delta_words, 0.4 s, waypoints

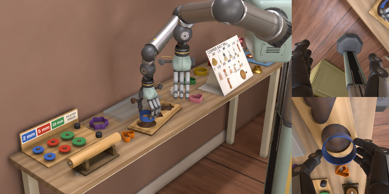R 7 969 1855, 0 100 0, 73 0 -69, 74, tips 0 -49 145, 23 37 146, 0 43 147, -23 37 147. L 144 717 1596, 0 100 0, 5 0 100, 126, tips 0 76 145, 23 -74 147, 0 -74 147, -23 -74 147. Base. Camera 1879, 0 43 90, 100 0 0

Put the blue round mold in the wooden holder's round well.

R left 1 down 5 away 4 tipaway 0 close 15t500511500i500497500m500488499r500495499 L right 1 up 1 away 2 tipaway 0 B500500500
